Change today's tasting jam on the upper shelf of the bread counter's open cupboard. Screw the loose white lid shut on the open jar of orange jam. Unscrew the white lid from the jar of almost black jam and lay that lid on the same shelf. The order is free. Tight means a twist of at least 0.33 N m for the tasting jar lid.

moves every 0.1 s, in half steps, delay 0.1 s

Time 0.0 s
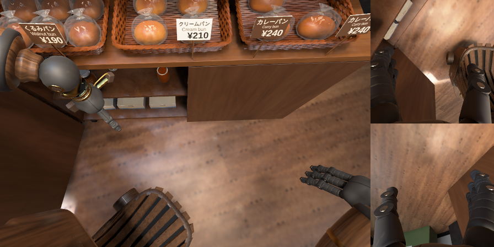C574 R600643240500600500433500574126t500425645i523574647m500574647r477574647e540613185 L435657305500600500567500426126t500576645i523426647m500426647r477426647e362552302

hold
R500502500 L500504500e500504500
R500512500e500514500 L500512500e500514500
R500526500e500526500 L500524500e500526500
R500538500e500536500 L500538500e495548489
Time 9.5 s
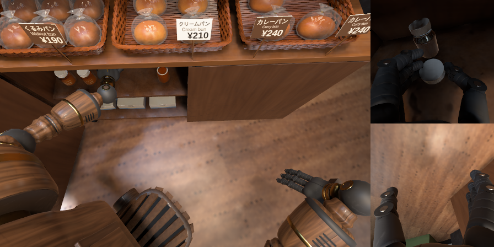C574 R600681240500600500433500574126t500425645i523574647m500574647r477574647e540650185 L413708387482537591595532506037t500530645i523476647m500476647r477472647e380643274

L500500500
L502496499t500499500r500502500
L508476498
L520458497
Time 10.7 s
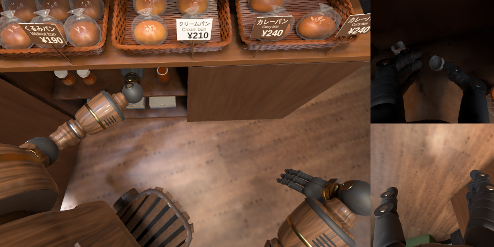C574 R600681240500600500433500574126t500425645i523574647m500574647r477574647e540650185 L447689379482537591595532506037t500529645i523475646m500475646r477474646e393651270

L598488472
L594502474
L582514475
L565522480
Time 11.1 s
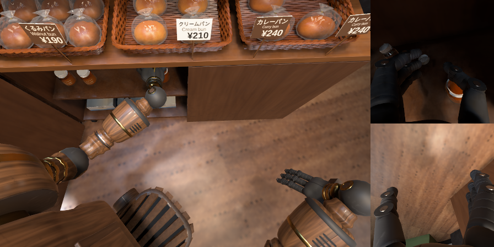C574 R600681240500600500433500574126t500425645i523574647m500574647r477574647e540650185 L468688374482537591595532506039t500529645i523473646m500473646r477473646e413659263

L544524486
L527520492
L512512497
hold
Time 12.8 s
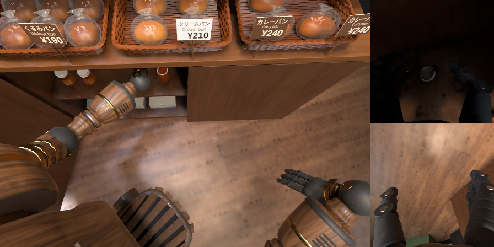C574 R600681240500600500433500574126t500425645i523574647m500574647r477574647e540650185 L452698397493537593595531495062t500541645i523461646m500461646r477461646e406653278

L462540534498506501500
L480530524
L493516512
L499506502
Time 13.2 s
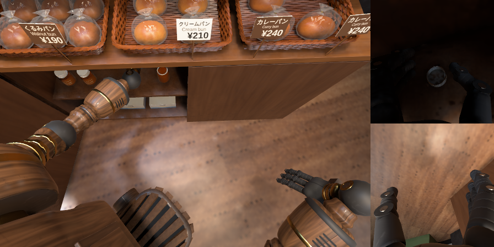C574 R600681240500600500433500574126t500425645i523574647m500574647r477574647e540650185 L445706403496538593594532491062t500541645i523461646m500461646r477461646e405650282

hold
hold
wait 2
L501512504t500497500i500501500m500501500r500501500
L500526506t500493499i500503500m500503500r500503500
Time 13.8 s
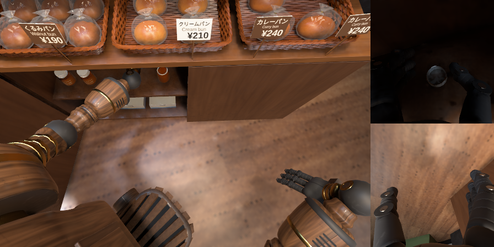C574 R600681240500600500433500574126t500425645i523574647m500574647r477574647e540650185 L445707404496538593594532491062t500541645i523461646m500461646r477461646e406650283

L500532506t500497500i500502500m500502500r500502500
L501532504t500499500i500501500m500501500r500501500
L501524502t500502500
L500516500
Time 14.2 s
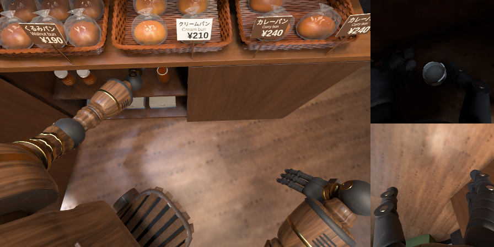C574 R600681240500600500433500574126t500425645i523574647m500574647r477574647e540650185 L445714405496538593594532491057t500538645i523463646m500463646r477463646e412651284

L499508498
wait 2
Lt500496500i500504500m500504500r500504500
Lt500495500i500511500m500511500r500511500
Li500510500m500510500
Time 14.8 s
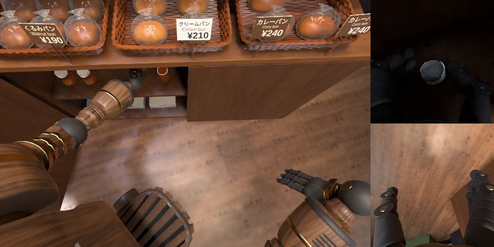C574 R600681240500600500433500574126t500425645i523574647m500574647r477574647e540650185 L445715405496537593594532491057t500538645i523463646m500463646r477463646e413651285

L498502501t500495500i500505500m500505500r500505500
Lt500495500i500503500m500503500r500503500
hold
Lt500499500i500501500m500501500r500501500
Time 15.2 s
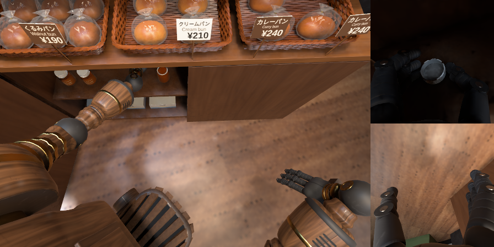C574 R600681240500600500433500574126t500425645i523574647m500574647r477574647e540650185 L445715405496538593594532491043t500533645i523472647m500472647r477472647e413651285

Lt500491498i500505499m500505499r500505499
Lt500483496i500509498m500509498r500510498
Lt500481494i500510497m500510497r500512497
Lt500488497i500505499m500505499r500511498
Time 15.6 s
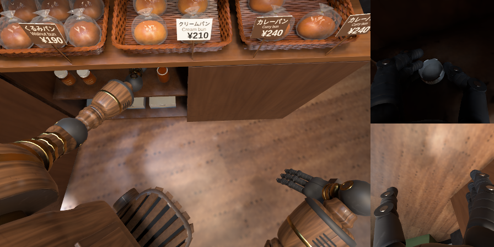C574 R600681240500600500433500574126t500425645i523574647m500574647r477574647e540650185 L445715405496538593594532491032t500527644i523478645m500478645r477471647e413651285

Lt500495499r500511498
L500496500t500501501i500496502m500496502r500509499
L500488500t500502501r500508499
L500478500
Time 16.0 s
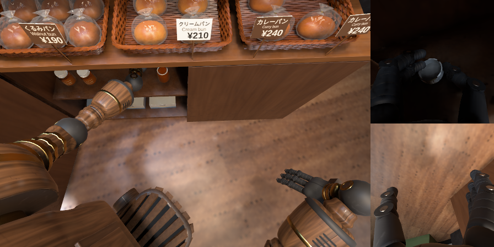C574 R600681240500600500433500574126t500425645i523574647m500574647r477574647e540650185 L445715405496538593594532491030t500527644i523480645m500480645r477470647e413651285

L500466500
L500462500
L500474500i500499500m500499500
Lt500499500r500505499
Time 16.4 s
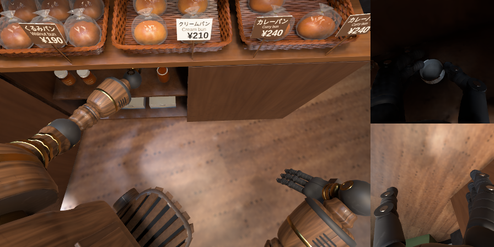C574 R600681240500600500433500574126t500425645i523574647m500574647r477574647e540650185 L445708405496538592594532491034t500530645i523478646m500478646r477472647e408650284

hold
Li500499500m500499500
L499500496r500504499
L495500481501504496500
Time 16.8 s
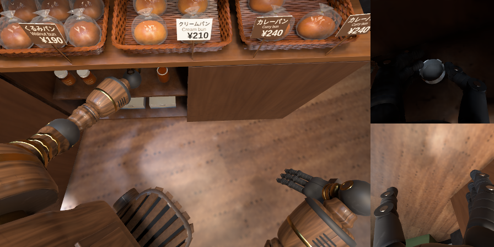C574 R600681240500600500433500574126t500425645i523574647m500574647r477574647e540650185 L445708405496538593594532491036t500530645i523477646m500477646r477472647e408650284

R498500501t500504500i500496500m500496500r500496500 L491498459499510490500i500499500m500499500
R493504512504502505500t500512500i500488500m500488500r500488500 L493498438496514487500
R487508527510506512500 L503496422494518485500
R482512538514508519500t500510499i500489499m500489499r500489499 L514498411493522481500
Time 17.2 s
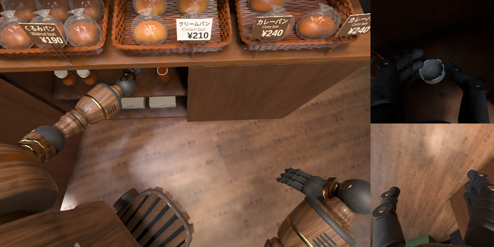C574 R599682242497600502434497575117t500431646i523566647m500566647r477566647e540650186 L444708394506540592596524483037t500530645i523476646m500476646r477472647e397650278

R478514546517510522500t500507499i500490499m500490499r500490499 L525498406490524478500
R471514552518510526500t500506500i500489500m500489500r500489500 L536498405487524477500
R466514555521512530500t500506500i500488500m500488500r500488500 L543496409487524477500
R465510553519514530500t500507500i500487500m500487500r500487500 L549494414487524477500
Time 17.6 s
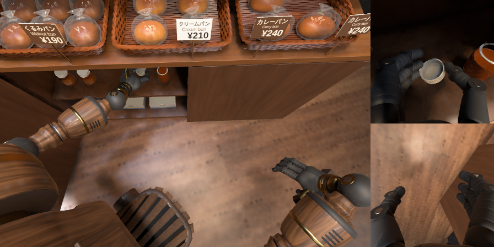C574 R593685253479597515442476578095t500440645i523553646m500553646r477553646e543648188 L451707373529544585593506465037t500530645i523476646m500476646r477472647e382646268

R465508551517512531500t500508500i500488500m500488500r500488500 L554494418487524475500
R462506550517512533500t500509499i500495500m500495500r500495500 L558492424488522472500
R460504549517514533500t500509499i500495500m500495500r500495500 L559490427488522472500
R462500548515514533500t500510500i500496500m500496500r500496500 L560488431488522472500
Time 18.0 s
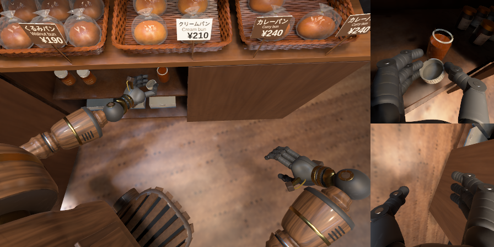C574 R584686265459586530459453578076t500448645i523542647m500542647r477542647e545646190 L464706355551544574585484450037t500530645i523476646m500476646r477472647e376644261

R462498548515514533500t500511500 L563484435490520472500
R461496546513514532500t500503500 L564484439492520471500
R462496544513514532500t500514499i500491499m500491499r500491499 L563482443491518469500
R464494543513514532500t500501500i500499500m500499500r500499500 L565480449491518469500
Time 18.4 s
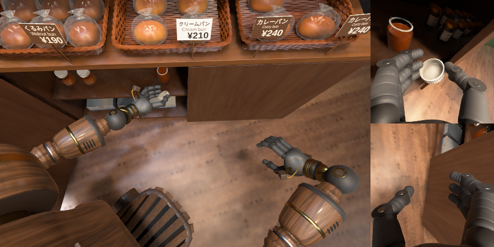C574 R575686276444570544481438576064t500457645i523538647m500538647r477538647e545645192 L478702340570535562571463440037t500530645i523476646m500476646r477472647e377647254

R462492542512514534500t500513499i500494500m500494500r500494500 L566478453493518469500
R462490542512514534500t500499500i500504500m500504500r500504500 L563476457495516468500
R464490541511514532500i500503500m500503500r500503500 L564472461495516466500
R466490541509514533500 L563472466495516466500
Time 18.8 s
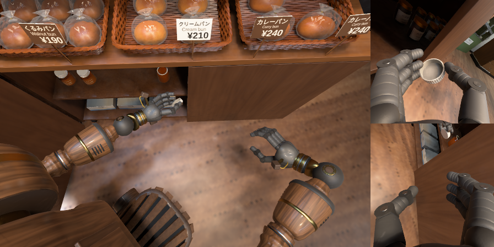C574 R567684286433550556506429570053t500464645i523535646m500535646r477535646e545644194 L493697330584519551552445435037t500530645i523476646m500476646r477472647e384652248

R468490540509514533500 L564472468497516468500
R468488540509516533500 L563474472497516468500
R468488540508516535500 L564472476497514468500
R469490538506516536500 L564474478497514468500
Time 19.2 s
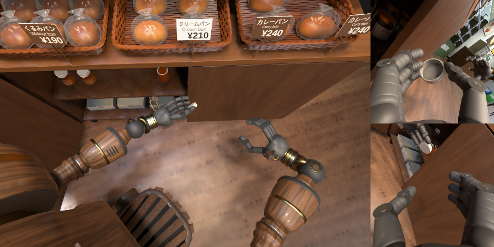C574 R559681295430528566532430564059t500461645i523538646m500538646r477538646e542643197 L507690323591497540528433432037t500530645i523476646m500476646r477472647e395657245

R471492537507516531500 L565476482497514468500
R472494535506514528500 L567476486497514468500
R477494529503512526500 L567478486499514467500
R483496521503510520500 L567480487499516467500
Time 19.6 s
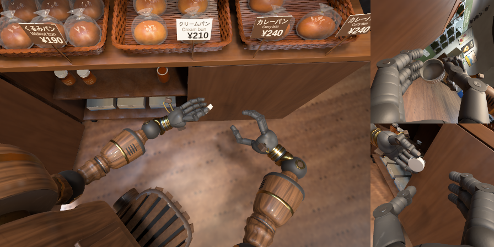C574 R553679304434509574555438556059t500461645i523538646m500538646r477538646e539643200 L522684319591474531503427432037t500530645i523476646m500476646r477472647e412661246

R487498514502506514500 L566480492497514468500
R494498508 L560482493498512471500
L552484494499512475500
L540486495499510482500
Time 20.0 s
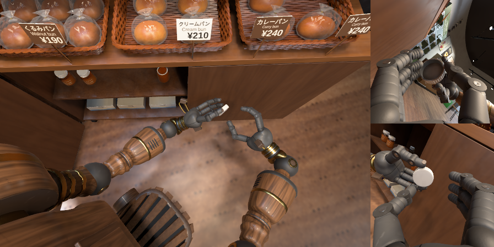C574 R551678307436502577562442553059t500461645i523538646m500538646r477538646e538643201 L536680316586453523479429433037t500530645i523476646m500476646r477472647e431662252

L528488496499506488500
L514494498500502494500
hold
hold
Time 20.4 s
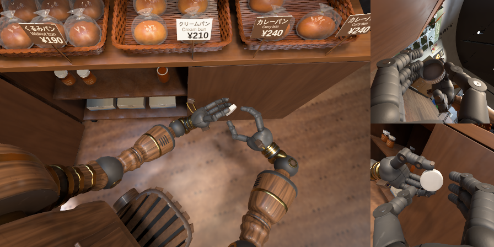C574 R551678307436502577562442553059t500461645i523538646m500538646r477538646e538643201 L541678316582446520470431434037t500530645i523476646m500476646r477472647e441660256

L500498500
R498500501
R489498511
R479498522
R477498523
R483498519
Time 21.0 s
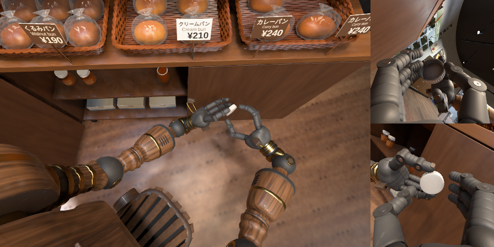C574 R549678309436502577562442553059t500461645i523538646m500538646r477538646e537642203 L541678316582446520471431434037t500530645i523476646m500476646r477472647e441660256

R491500513
R495500505
hold
R498498501
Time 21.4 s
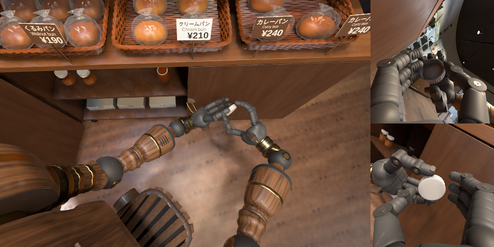C574 R546678312436502577562442553059t500461645i523538646m500538646r477538646e536641205 L541678316582446520471431434037t500530645i523476646m500476646r477472647e441660256

hold
Rt500505500i500495500m500495500r500495500
hold
hold
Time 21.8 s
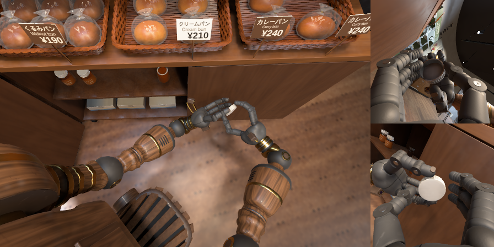C574 R546678312436502577562442553058t500461645i523537646m500537646r477537646e536641205 L541678316582446520471431434037t500530645i523476646m500476646r477472647e441660256

Rt500505500i500495500m500495500r500495500
Rt500505500i500495500m500495500r500495500
Rt500505500
Rt500499500i500495500m500499500r500495500
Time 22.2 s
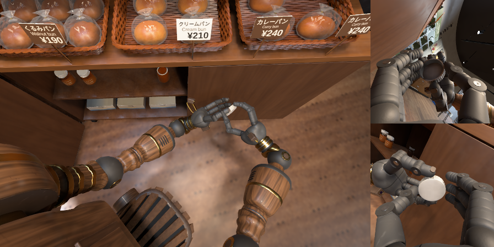C574 R546678312436502577562442553047t500466645i523531646m500531646r477531646e536641205 L541678316582446520471431434037t500530645i523476646m500476646r477472647e441660256

Rt500499500i500495500m500501500r500495500
hold
R500500500i500495500r500495500
Ri500495500r500495500
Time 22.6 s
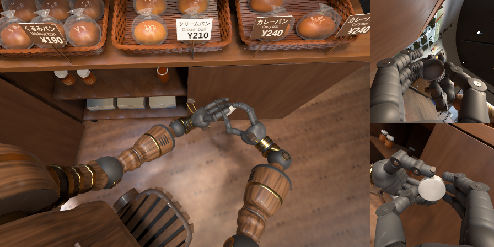C574 R546678312436502577562442553048t500466645i523526646m500532647r477526646e536641205 L541678316582446520471431434037t500530645i523476646m500476646r477472647e441660256

hold
Ri500496500r500496500
Ri500496500r500496500
Ri500495500r500495500
Rt500506499i500498499m500497499r500498499
Rt500520495i500492497m500490498r500492497
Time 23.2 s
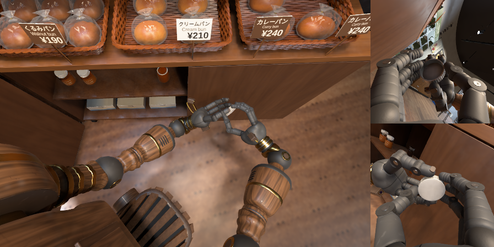C574 R546678312436502577562442553048t500466645i523520647m500532647r477520647e536641205 L541678316582447520471431434037t500530645i523476646m500476646r477472647e441660256

Rt500532488i500486494m500484496r500486494
Rt500534486i500483494m500483496r500483494
Rt500534486i500481493m500481495r500482493
Rt500532487m500480495
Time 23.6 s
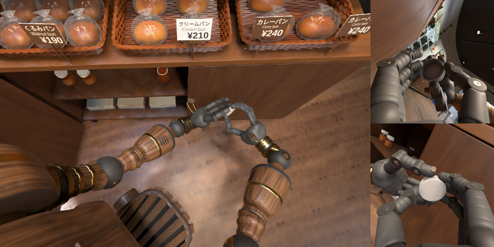C574 R546678312436502577562442553042t500470644i523519646m500530646r477519646e536641205 L541677316582446520471431434037t500530645i523476646m500476646r477472647e441660256

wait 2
Lt500499500r500502500
Lt500501500r500501500
Lt500502500i500498500m500498500r500498500
Lt500503500i500497500m500497500r500497500
Lt500504500i500495500m500495500r500496500
Lt500508500i500490500m500490500r500493500
Lt500506499i500491500m500491500r500494499
Li500493500m500493500
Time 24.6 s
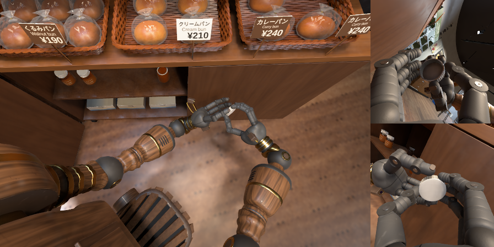C574 R546678312436502577562442553042t500470644i523519646m500530646r477519646e536641205 L541678316582446520471431434046t500534645i523471646m500471646r477468647e441660256

hold
hold
L491504505
L476510511501500502500
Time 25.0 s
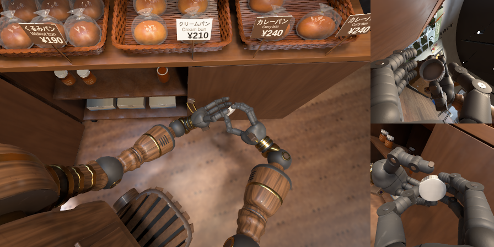C574 R546678312436502577562442553042t500470644i523519646m500530646r477519646e536641205 L541678316582446520471431434057t500538644i523464646m500464646r477464646e441660256

L468518511501500510500
L464528506502500520500
R502498499501498498500 L465534500504498528500t500508500i500491500m500491500r500491500
R506498498502496491500 L465534495507496533500i500490500m500490500
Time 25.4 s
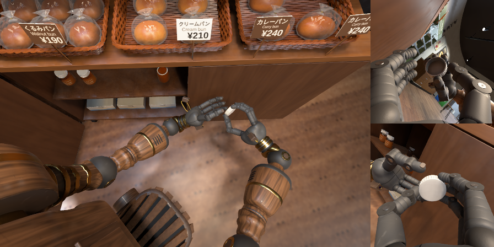C574 R546678312436502577562442553042t500470644i523519646m500530646r477519646e536641205 L535682318586453519476429434057t500539644i523464646m500464646r477463646e434661256

R509500495500492484500 L465532493508494535500
R511498495499488475500 L463530494508492537500i500496500m500496500
R515498494498486471500 L462528496508490535500
R517502493498486469500 L458524499508488535500
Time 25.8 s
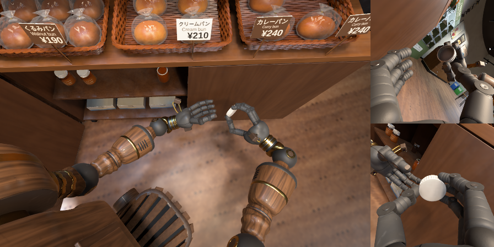C574 R548678311432510573551435556042t500470644i523519646m500530646r477519646e539639206 L528690317595477521499429429073t500546644i523455646m500455646r477455646e420662250

R519502493499484467500 L457518502509486533500
R521502492499482465500 L454512505511484532500
R523502492497482466500 L452508507511480530500
R523504492497484468500 L449502512510478528500
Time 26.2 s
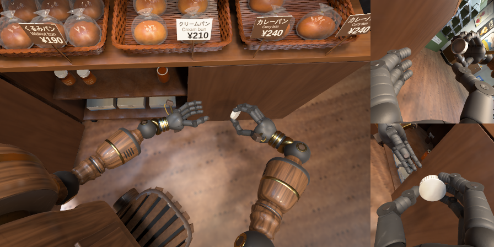C574 R552679310429528564527426562042t500470644i523519646m500530646r477519646e543635209 L518695317595500531524437426074t500546644i523455647m500455647r477455646e406660244

R523504492497484468500 L449498516509476526500
R523504492497482468500 L450496522511474524500
R524502489495482468500 L451496526510470522500
R524504489495482468500 L450496531509468518500
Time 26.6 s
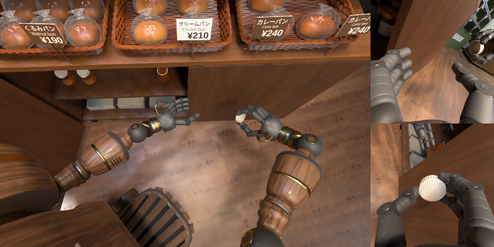C574 R557681307430547554499424565042t500470644i523519646m500530646r477519646e546630211 L506695321586516548549451428074t500546644i523455647m500455647r477455646e396657239

R524502491495482468500 L451498534507468517500
R526502491495482468500 L454502538507468517500
R528502490495480466500 L458504543509466516500
R526502491493480469500 L458510543508464514500
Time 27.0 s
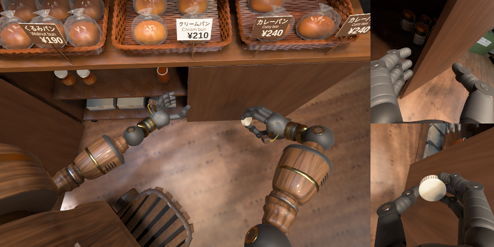C574 R563682305438565543472430566042t500470644i523519646m500530646r477519646e547627214 L495696329569524568571463440074t500546644i523455647m500455647r477455646e392656236

R527500492493480469500 L460514544506464515500
R528500490493480469500 L463518546506464513500
R530500489493480469500 L467520545506464513500
R530498489494480471500 L471522544506464513500
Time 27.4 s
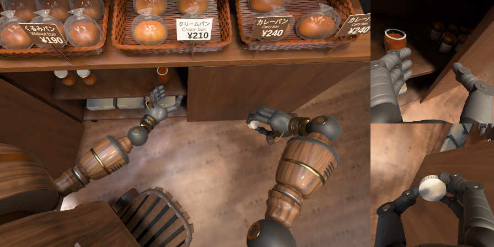C574 R569683302450581531446443562042t500470644i523519646m500530646r477519646e547623217 L485699340546526585588475460074t500546644i523455647m500455647r477455646e397658236

R528498490492480471500 L474526541504464513500
R528496490491480469500 L477526538504464513500
R529494492491478469500 L484524533504464513500
R528496490490478472500 L492522529504464513500
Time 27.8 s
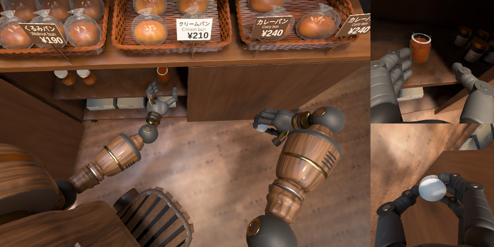C574 R576682300466592519426461555042t500470644i523519646m500530646r477519646e546620220 L479704349518526595598486485074t500546644i523455647m500455647r477455646e408661239

R526494491490480472500 L499520525504466513500
R526494491490478472500 L506514521506468513500
R524492491491480474500 L509510518505474511500
R521492494490482478500 L508506521503482510500
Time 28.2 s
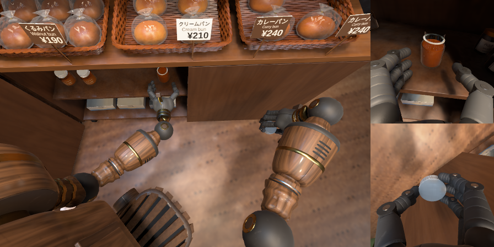C574 R583682297485598508411483543042t500470644i523519646m500530646r477519646e544619222 L477709355491523597599496510074t500546644i523455647m500455647r477455646e425663245

R515494496491486482500 L505504517502488506500
R513494496494490485500
R507496496495492491500
R502496499
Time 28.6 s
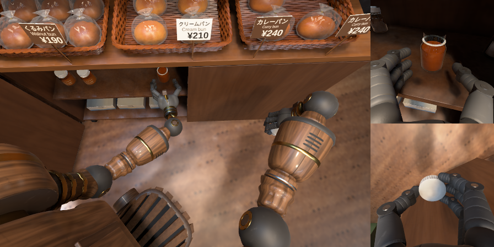C574 R587680296498600501406498534042t500470644i523519646m500530646r477519646e542618224 L479710359480520596598500520074t500546644i523455647m500455647r477455646e433662250

hold
hold
hold
L496504516
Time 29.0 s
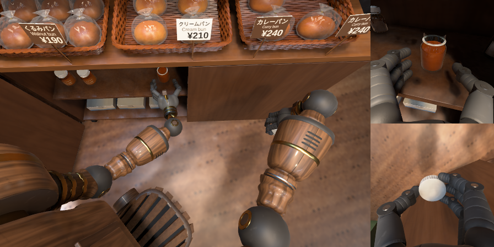C574 R588680296500600499405500532042t500470644i523519646m500530646r477519646e542617224 L479710358481521596598500520074t500546644i523455647m500455647r477455646e432662249

L492510531t500497500i500504500m500504500r500504500
L493512541t500494500i500503500m500503500r500503500
L491512542t500497500i500503500m500503500r500503500
L492506538t500493500i500503500m500503500r500504500
